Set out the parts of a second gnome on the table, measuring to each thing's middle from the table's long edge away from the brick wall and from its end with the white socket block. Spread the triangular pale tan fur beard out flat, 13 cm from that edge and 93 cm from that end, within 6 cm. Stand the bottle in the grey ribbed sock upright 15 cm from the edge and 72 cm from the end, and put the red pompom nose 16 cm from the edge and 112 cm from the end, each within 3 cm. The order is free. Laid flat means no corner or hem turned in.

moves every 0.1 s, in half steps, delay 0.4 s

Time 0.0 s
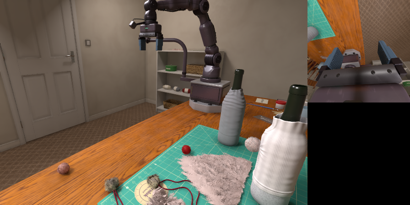C518 R496502465500600500421500561094e561447501

hold
R508502496498500502500
R520504489496498506500
R539508475494494510500
R557514464489492516500
R576518457485488519500
R588520449483486519500
R592522445479484519500
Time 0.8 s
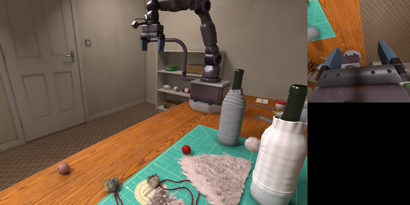C518 R499502463497600498421499561094e563445502

R594522446477482519500
R594520446477480517500
R594520444475480515500
R596520444474478511500
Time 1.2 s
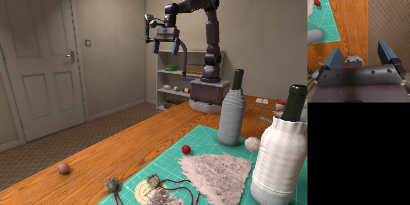C518 R515506453484598486416494554094e576441507

R596520444472478509500
R596518444472478507500
R598518444470476507500
R600518444470476503500
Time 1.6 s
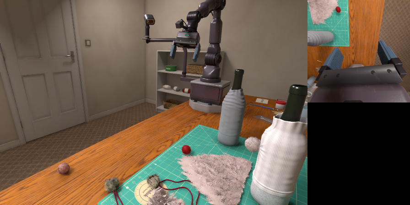C518 R535511441475591466410491542094e587439513

R600520444470476501500
R592518447472478499500
R582516453474482499500
R568512461480486497500
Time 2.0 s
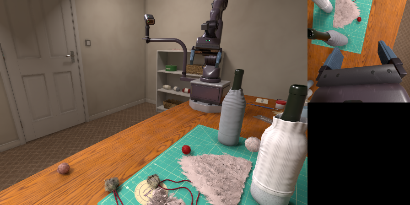C518 R556515429478580444404493528094e591438516

R553508472486488495500
R533504481490492498500
R514502491
hold
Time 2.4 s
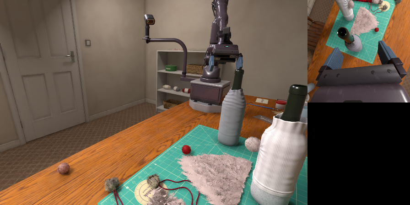C518 R574519419487567427401498515094e590439513

hold
hold
R500506494494500500500
R501510486490500500494
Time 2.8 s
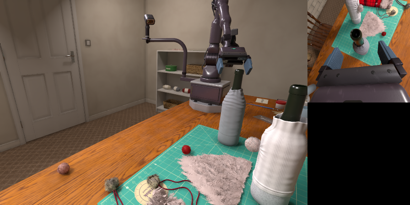C518 R580519415492563423401500511094e589439509

R499518476482500501500
R499524466476500503488e482514443
R500530460472500503500
R500530456474500503486
R496524460482500501500
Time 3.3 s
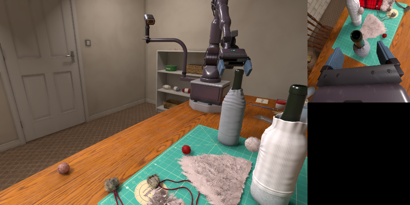C518 R580521413492559420401500511088e587439507

R497516468
R497508482
R500502494498500500500
R500500500
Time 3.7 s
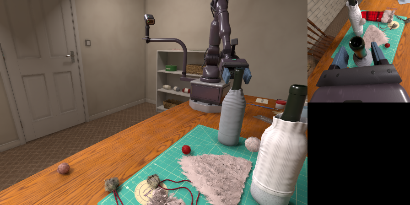C518 R580527404490543410401500511062e583443492

R500500500500500500460
R500500500500500500460
R500500500500500500460
R500500500500500500471
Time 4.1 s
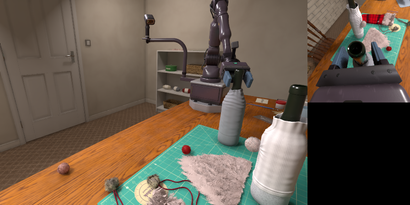C518 R579529401491540409401500510062e580446487

hold
hold
R500484500
R498466500
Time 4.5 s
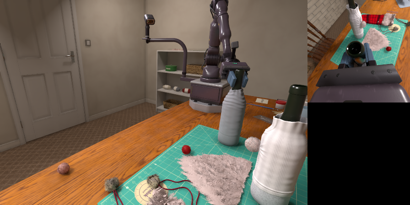C518 R579528401490540409401500510029e580446487

R482442493500504500500
R462430491498508500500
R429444481498516500500
R401470474498522502500
R389488472498522502500
R387496474498522500500
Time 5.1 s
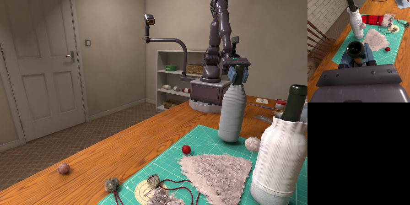C518 R578523401490542410401500511029e582444492

R387500474500522500500
R387500472500520500500
R389498472500518500500
R389498474500518500500
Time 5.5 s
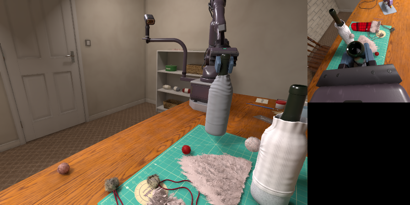C518 R559515396478541411403500524029e580444493

R389498474500518500500
R389498472500516500500
R389498472500514500500
R391500472500514500500
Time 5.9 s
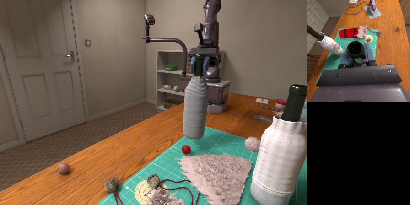C518 R535515390465541416408500538029e572448486

R389500472498514500500
R389498472498512500500
R391496472500512502500
R393500472500510502500
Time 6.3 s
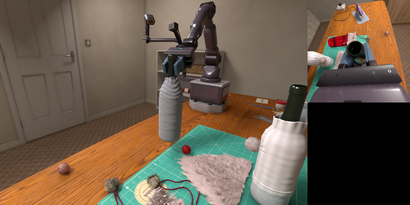C518 R511516384455542421413500549029e563456479

R403512474500508500500
R417526479500508500500
R447540484
R472550491498502500500
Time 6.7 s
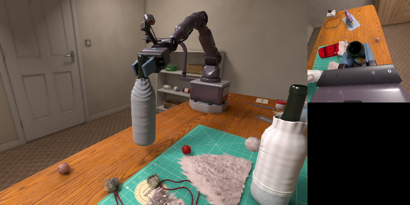C518 R487516379448542425418500557029e553468472

R490548496
R498536498
R500518500
hold
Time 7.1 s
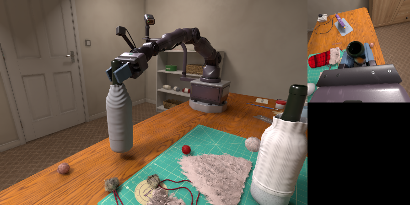C518 R470522374444542428421500561029e544486466

hold
hold
R500498500500500500500
hold
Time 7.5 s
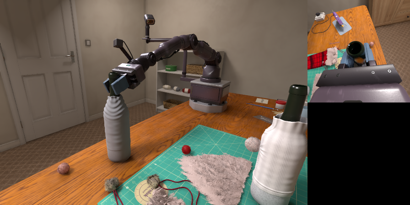C518 R468529374444541428421500562029e542492465

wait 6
R500500500500500500531
hold
hold
hold
R502502502
